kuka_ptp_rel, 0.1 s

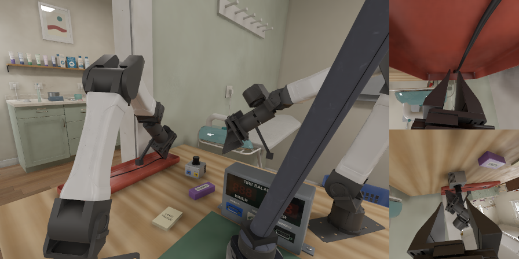R joints 25 -13 131 15 62 -22, 349 -96 114, 40 69 -60, -86 51 3, 50. L joints 20 31 96 13 75 -32, 541 107 20, 50 -45 -74, 79 58 18, 17. Camera -231 186 342, 93 -26 -25, -26 -97 4

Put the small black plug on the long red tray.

L: GRIP(18.0)
